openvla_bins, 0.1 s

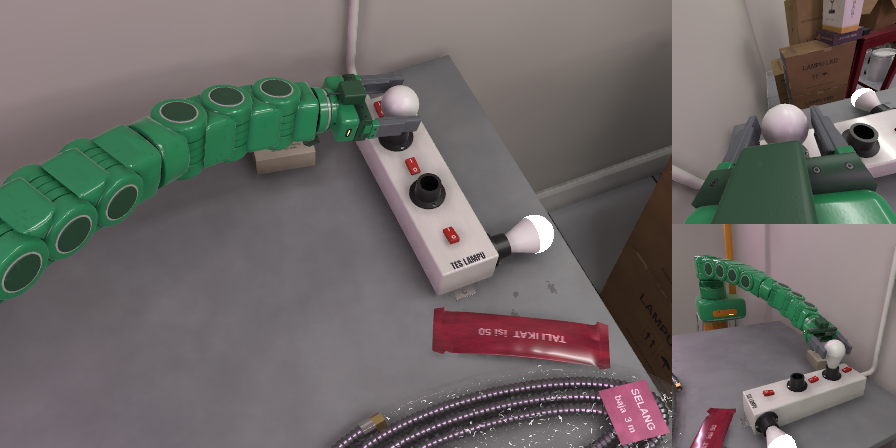R 104 -189 1623, 93 -11 35, 29 81 -50, 72. Camera 2169, 3 -53 -84

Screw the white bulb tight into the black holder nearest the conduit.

128 127 128 129 119 117 196
